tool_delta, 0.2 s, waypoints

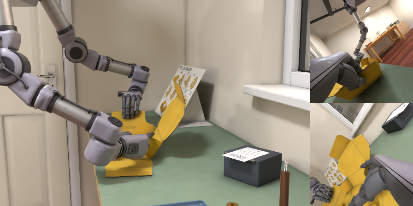R -68 295 1157, -10 6 99, 98 16 9, 70, tips 15 -12 123, 26 102 126, 5 44 74, -11 40 66, -27 38 60. L -123 291 1462, -8 83 -54, 12 55 83, 0, tips 16 -39 124, 21 -53 126, 5 -52 126, -11 -49 121, -29 -50 109. Base. Camera 1180, 0 16 99, 100 1 0

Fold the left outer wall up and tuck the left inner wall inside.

R489483500500499496496t500503501i500501499m500500500r500500499l500500499 L500500500499499499500t500483493i499515495m500502499r500501500l499500500 B500500500
